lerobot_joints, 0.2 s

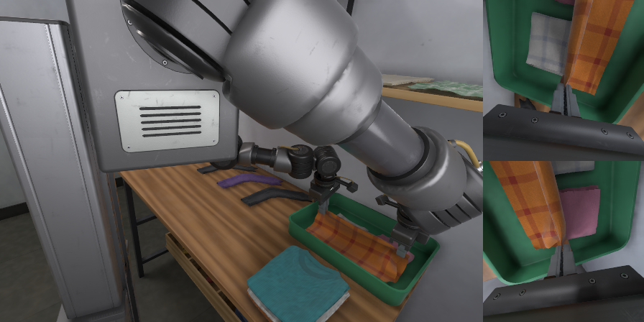R joints 56 9 -66 44 -56 -34 -9, 651 -138 84, 25 8 -97, 90 34 26, 2. L joints 23 -2 -34 75 11 -87 -47, 561 96 83, 24 9 -97, -90 -35 -26, 3. Torso joints 933. Base. Camera 16 -485 585, 34 85 -41, 94 -35 5
{"right_j1.pos": 55.8, "right_j2.pos": 9.4, "right_j3.pos": -65.9, "right_j4.pos": 43.5, "right_j5.pos": -55.8, "right_j6.pos": -34.3, "right_j7.pos": -9.3, "right_grip.pos": 2, "left_j1.pos": 23.1, "left_j2.pos": -1.7, "left_j3.pos": -34.3, "left_j4.pos": 75.5, "left_j5.pos": 11.4, "left_j6.pos": -87.0, "left_j7.pos": -46.8, "left_grip.pos": 2, "t1.pos": 933.5, "forward.pos": 0.0, "left.pos": 0.0, "turn_left.pos": 0.0}

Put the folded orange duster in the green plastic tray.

{"right_j1.pos": 55.8, "right_j2.pos": 9.2, "right_j3.pos": -66.0, "right_j4.pos": 43.0, "right_j5.pos": -55.6, "right_j6.pos": -34.1, "right_j7.pos": -9.6, "right_grip.pos": 0, "left_j1.pos": 23.2, "left_j2.pos": -1.8, "left_j3.pos": -34.2, "left_j4.pos": 75.2, "left_j5.pos": 11.3, "left_j6.pos": -86.9, "left_j7.pos": -46.9, "left_grip.pos": 0, "t1.pos": 933.5, "forward.pos": 0.0, "left.pos": 0.0, "turn_left.pos": 0.0}
